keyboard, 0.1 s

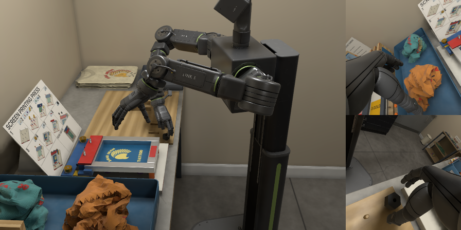R -47 903 1496, 0 100 1, 44 0 -90, 66, tips 12 0 105, 20 78 105, 6 78 106, -8 34 55, -18 33 50. L -138 602 1049, 0 100 0, 98 0 19, 81, tips 13 10 103, 18 -89 104, 3 -90 105, -11 -90 102, -24 -88 86. Base. Camera 962, -1 48 88, 100 2 0

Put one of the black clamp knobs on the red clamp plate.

R> f4 x3 thumb 0 2 0 index 0 -3 0 middle 0 -3 0
